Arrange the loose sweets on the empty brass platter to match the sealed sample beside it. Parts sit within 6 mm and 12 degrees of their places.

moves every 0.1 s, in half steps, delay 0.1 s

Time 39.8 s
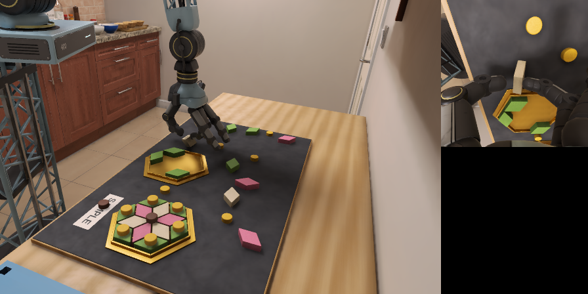C527 R479607479500600500589500454026t500475657i530622658m500523660r470621660e448427487

R488496507t500499500m500502500
R492490503t500496500m500504500r500504496
R497486502
hold
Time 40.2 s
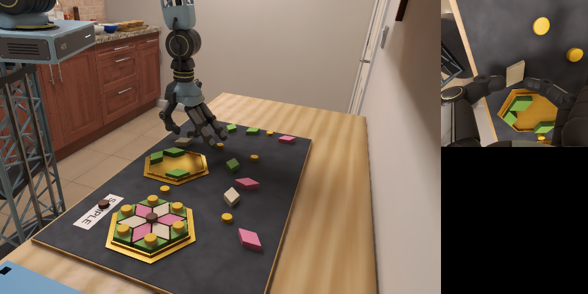C527 R476606480500600500589500454028t500474658i530625657m500525660r470622660e447426488

R500496500r500503497
hold
Rr500503497
R499498498502498499500
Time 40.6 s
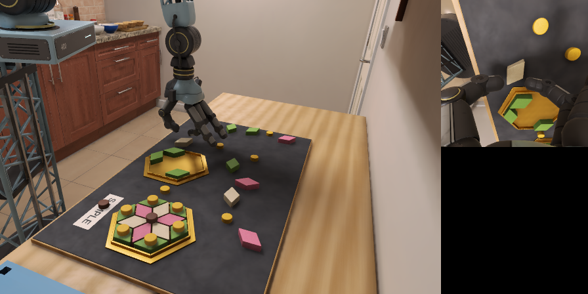C527 R476605480500600500589500454033t500471657i530624657m500527660r470621660e446425488

R498496497502488499500
R497494492500472500500r500503497
R496494488500450500500
R495496484500432500500
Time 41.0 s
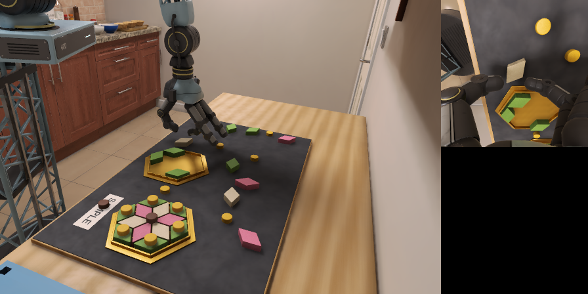C527 R476604479500600500593500462034t500470658i530624657m500527660r470621661e444424486

R495496479500424500500r500503497
R496496481500424500500
R496496481500424500500
R496498481500424500500r500503497
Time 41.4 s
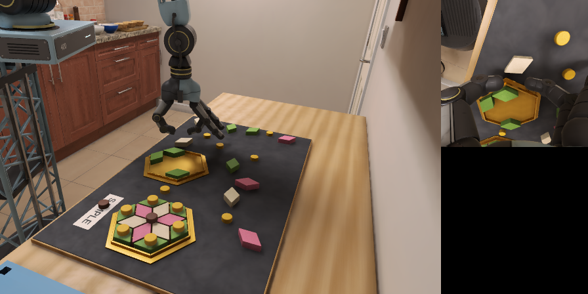C527 R475603476500600500599500513034t500470658i530624657m500527660r470619662e442423478

R495498479500424500500
R495498479500424500500r500506494
R494498482500424500500r500507494
R496500481500426500500
